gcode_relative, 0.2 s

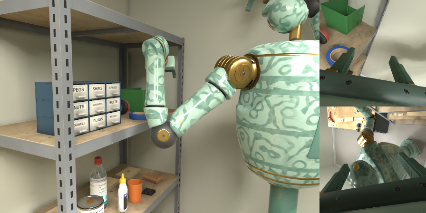R 206 35 959, -31 49 -81, 81 -31 -50, 110. L 288 395 630, 80 -43 -42, -44 -89 7, 78. Camera -659 724 629, 94 -31 -13, -31 -95 2

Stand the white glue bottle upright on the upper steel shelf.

T2 G91 G1 X-0.4 Y1.2 Z-5.1 A0.2 B0.1 C-0.5 S74.7
